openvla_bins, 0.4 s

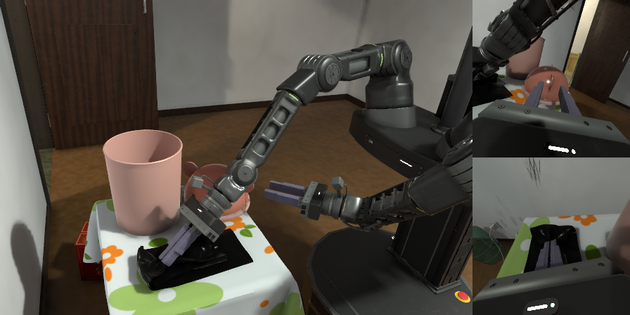R -158 231 821, -65 74 -18, -63 -40 67, 3. L 97 89 991, -92 -20 34, 39 -42 82, 38. Camera 1225, 6 -88 -47

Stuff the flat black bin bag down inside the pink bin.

131 78 106 128 132 128 13 128 128 128 128 128 128 87
